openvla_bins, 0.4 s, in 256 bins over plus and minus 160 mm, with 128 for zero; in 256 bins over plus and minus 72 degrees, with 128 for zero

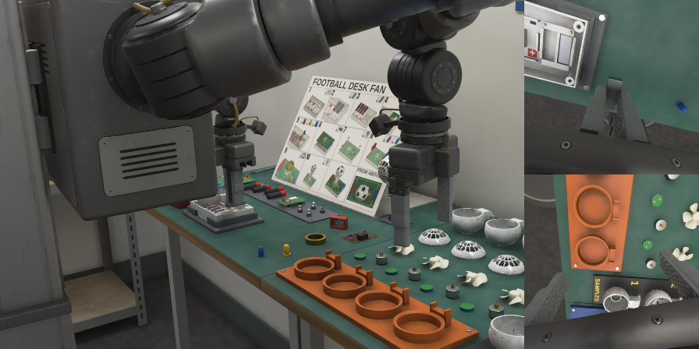R 227 70 927, 6 97 25, 67 -23 70, 110. L -56 48 1360, 6 97 25, 54 18 -82, 15. Base. Camera 469, -6 -97 -25

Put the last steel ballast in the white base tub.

128 128 128 128 128 128 255 111 124 187 128 132 129 26 128 128 128
